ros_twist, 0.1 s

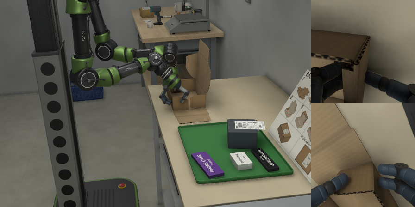R 457 -122 859, 15 0 -99, -90 42 -14, 44, tips 0 -31 130, 12 30 130, -12 30 131. L 498 123 832, 12 -16 -98, 2 99 -16, 2, tips 0 8 123, 12 -11 130, -12 -11 129. Base. Camera 210 -1882 1589, 8 92 -38, 99 -11 -5

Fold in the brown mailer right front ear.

right_twist: {linear: {x: -0.028, y: 0.121, z: 0.003}, angular: {x: -0.03, y: 0.03, z: 0.18}}
right_gripper: {position: 0.043}
right_thumb: {thumb_x: 0.000, thumb_y: 0.000, thumb_z: 0.000}
right_index: {index_x: 0.000, index_y: 0.000, index_z: 0.000}
right_middle: {middle_x: 0.000, middle_y: 0.000, middle_z: 0.000}
left_twist: {linear: {x: 0.000, y: 0.000, z: 0.000}, angular: {x: 0.00, y: 0.00, z: 0.00}}
left_gripper: {position: 0.000}
left_thumb: {thumb_x: 0.000, thumb_y: 0.000, thumb_z: 0.000}
left_index: {index_x: 0.000, index_y: 0.000, index_z: 0.000}
left_middle: {middle_x: 0.000, middle_y: 0.000, middle_z: 0.000}
cmd_vel: {linear: {x: 0.000, y: 0.000}, angular: {z: 0.00}}
